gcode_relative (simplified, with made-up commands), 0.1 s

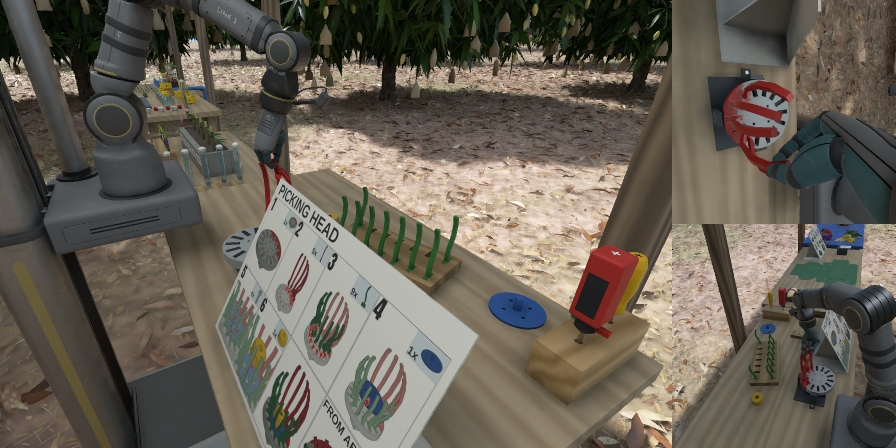R 322 -197 247, 28 54 -79, -78 -35 -52, 0, tips 12 33 104, 13 47 105, 5 38 53. Base. Camera 72 -899 479, 44 77 -46, 87 -49 0

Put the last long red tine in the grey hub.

G91 G1 X0.6 Y0.1 Z-1.7
